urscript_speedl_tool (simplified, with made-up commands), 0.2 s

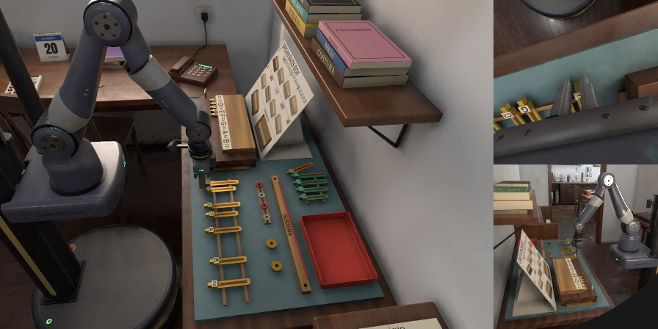R -112 792 762, -1 100 0, -14 0 99, 15. Base. Camera 830, 3 68 73, 100 -4 0

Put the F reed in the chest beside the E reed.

speedl(in_tool([-0.007, 0.003, 0.006, 0.00, 0.00, 0.00]), a=5)
rq_move(220)
set_base([0.000, 0.000, 0.00])
